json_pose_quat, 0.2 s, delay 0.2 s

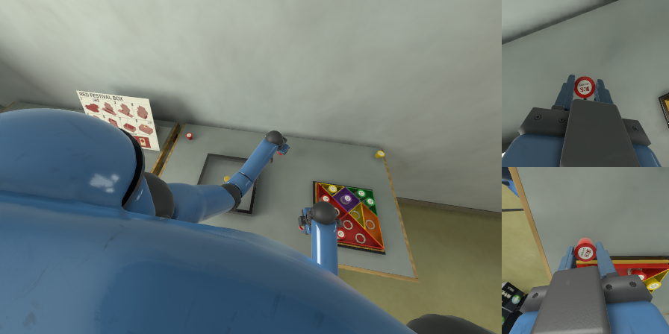R 312 -130 82, 0 0 -100, 90 43 0, 39. L 658 95 87, 48 -14 -86, -30 -95 -1, 40. Base. Camera 90 27 850, 45 20 -87, 41 -91 0
{"right": {"position": [0.312, -0.130, 0.082], "rotation": [0.002, -0.534, -0.845, -0.001], "gripper": 0.039}, "left": {"position": [0.658, 0.095, 0.087], "rotation": [0.035, 0.954, -0.146, 0.258], "gripper": 0.040}, "base": [0.000, 0.000, 0.000]}

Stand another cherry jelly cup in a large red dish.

{"right": {"position": [0.313, -0.251, 0.092], "rotation": [-0.002, -0.534, -0.846, 0.002], "gripper": 0.037}, "left": {"position": [0.598, -0.017, 0.097], "rotation": [0.062, 0.938, -0.230, 0.253], "gripper": 0.037}}
